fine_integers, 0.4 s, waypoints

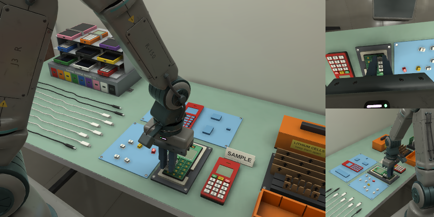R 395 -138 46, 0 1 -100, -12 99 1, 12. Base. Camera -50 -434 588, 67 47 -57, 58 -82 0
39524,-13776,4572,1855,-31357,-89,1247,0,0,0

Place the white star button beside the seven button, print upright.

39636,-13667,4277,1839,-31349,-40,1049,-15,0,-1
